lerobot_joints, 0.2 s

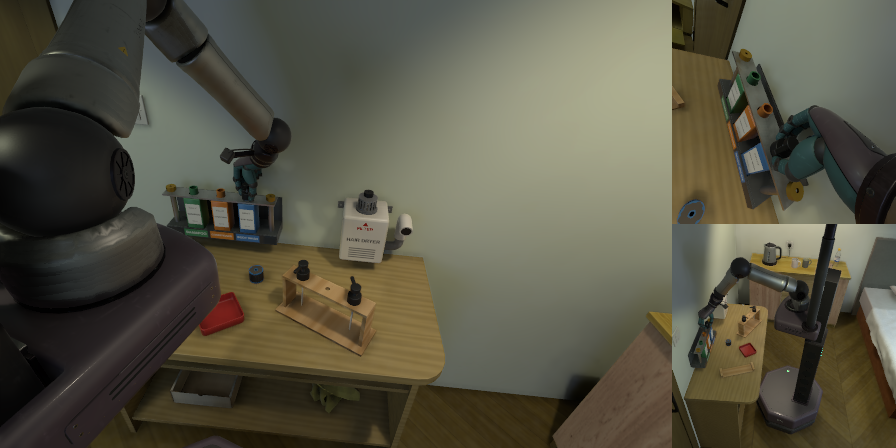R joints -30 66 -35 91 -76 -55 52, 582 163 201, 4 5 -100, 48 87 6, 22, tips 15 25 124, 23 63 125, 6 63 123, -10 43 56, -22 42 51. Torso joints 779. Base. Camera -127 -327 676, 79 25 -55, 35 -93 8
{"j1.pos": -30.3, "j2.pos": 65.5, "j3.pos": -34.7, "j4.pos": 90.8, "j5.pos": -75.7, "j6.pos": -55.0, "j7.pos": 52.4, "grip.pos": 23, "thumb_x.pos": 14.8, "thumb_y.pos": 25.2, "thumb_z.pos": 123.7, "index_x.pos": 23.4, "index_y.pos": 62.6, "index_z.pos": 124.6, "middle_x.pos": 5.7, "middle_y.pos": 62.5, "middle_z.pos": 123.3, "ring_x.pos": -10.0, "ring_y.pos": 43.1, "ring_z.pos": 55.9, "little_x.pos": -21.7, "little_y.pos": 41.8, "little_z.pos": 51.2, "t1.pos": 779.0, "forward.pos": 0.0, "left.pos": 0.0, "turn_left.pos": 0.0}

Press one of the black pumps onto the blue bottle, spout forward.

{"j1.pos": -30.0, "j2.pos": 66.3, "j3.pos": -34.0, "j4.pos": 91.2, "j5.pos": -74.5, "j6.pos": -54.3, "j7.pos": 51.8, "grip.pos": 7, "thumb_x.pos": 17.8, "thumb_y.pos": 53.8, "thumb_z.pos": 114.8, "index_x.pos": 21.5, "index_y.pos": 51.1, "index_z.pos": 121.5, "middle_x.pos": 5.5, "middle_y.pos": 50.0, "middle_z.pos": 119.6, "ring_x.pos": -10.4, "ring_y.pos": 42.7, "ring_z.pos": 55.8, "little_x.pos": -21.3, "little_y.pos": 41.7, "little_z.pos": 51.2, "t1.pos": 777.2, "forward.pos": 0.2, "left.pos": 0.1, "turn_left.pos": 0.0}
